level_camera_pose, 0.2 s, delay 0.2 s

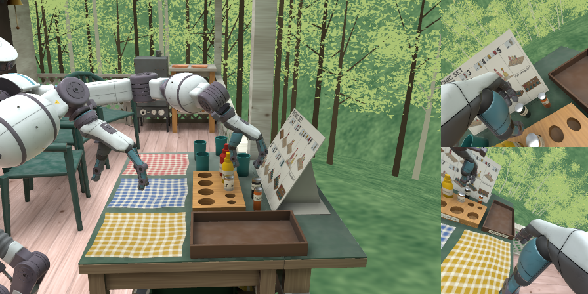R -272 435 1043, 0 100 0, 97 0 -26, 119, tips 21 -14 152, 30 130 154, 6 130 155. L 95 493 1337, -1 100 1, -100 -1 -6, 50, tips 22 -23 153, 34 -93 154, 9 -93 155. Base. Camera 633, 0 31 95, 100 -1 0
R432609511500600500597500474119t500500500i500500500m500500500 L524623584499600501400499494050t500500500i500500500m500500500 B500500500

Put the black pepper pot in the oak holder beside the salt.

L532630585500600501400500494050t500499500m500500499
